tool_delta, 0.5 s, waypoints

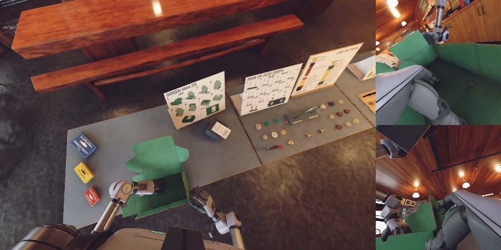R 22 798 -124, -90 23 37, 7 -76 64, 66, tips 15 5 124, 24 86 126, 5 87 125, -14 87 122, -36 87 109. L -218 882 -88, 12 99 -6, -99 12 -4, 96, tips 44 30 112, 26 -105 125, 5 -107 126, -16 -106 122, -40 -102 103. Base. Head 8 68. Camera 1693, 0 93 37, 100 0 0

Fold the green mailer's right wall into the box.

R510498510528493475497t501502500i500501500m500500500r500500500l500500500 L501500501500500500500t499501499i500499500m500501500r500500500l500499500 E499500
